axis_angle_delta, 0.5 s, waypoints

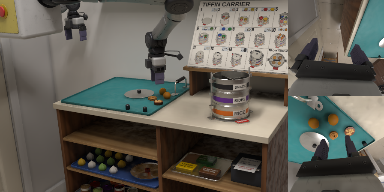R 475 -268 97, 0 0 -100, -62 -78 0, 49. L 559 300 239, 0 0 -100, 0 -100 0, 94. Base. Camera -860 -1215 532, 76 58 -29, 60 -80 -5

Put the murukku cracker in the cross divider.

right position: -0.1 1.6 -3.6; rotation: 0.81 -0.51 0.28 0.2
left position: 0.0 0.0 0.0; rotation: -0.98 -0.08 -0.20 0.1
base: 0.0 0.0 0.0
